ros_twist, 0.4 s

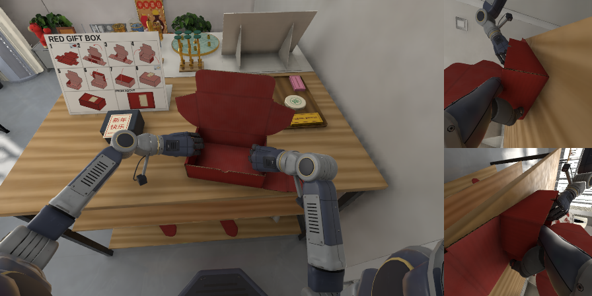R 494 -164 33, 73 -20 -66, 9 98 -20, 19, tips 15 28 124, 20 63 127, 6 60 124, -12 58 122, -29 63 110. L 543 72 29, 56 -36 -74, 24 93 -26, 4, tips 14 -38 123, 21 -56 124, 3 -59 125, -13 -62 122, -26 -66 110. Base. Head -3 52. Camera 105 -3 594, 61 -3 -79, -5 -100 0

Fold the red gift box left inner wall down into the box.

right_twist: {linear: {x: -0.060, y: -0.011, z: 0.115}, angular: {x: 0.67, y: 0.53, z: -0.21}}
right_gripper: {position: 0.038}
right_thumb: {thumb_x: 0.000, thumb_y: -0.010, thumb_z: 0.000}
right_index: {index_x: 0.002, index_y: 0.012, index_z: -0.002}
right_middle: {middle_x: -0.001, middle_y: 0.028, middle_z: 0.001}
right_ring: {ring_x: 0.000, ring_y: 0.023, ring_z: -0.001}
right_little: {little_x: 0.001, little_y: 0.017, little_z: 0.001}
left_twist: {linear: {x: -0.002, y: 0.000, z: 0.000}, angular: {x: 0.00, y: 0.00, z: 0.00}}
left_gripper: {position: 0.000}
left_thumb: {thumb_x: 0.000, thumb_y: 0.000, thumb_z: 0.000}
left_index: {index_x: 0.000, index_y: 0.000, index_z: 0.000}
left_middle: {middle_x: 0.000, middle_y: 0.000, middle_z: 0.000}
left_ring: {ring_x: 0.000, ring_y: 0.000, ring_z: 0.000}
left_little: {little_x: 0.000, little_y: 0.000, little_z: 0.000}
cmd_vel: {linear: {x: 0.000, y: 0.000}, angular: {z: 0.000}}
head: {pan: 0.00, tilt: 0.00}
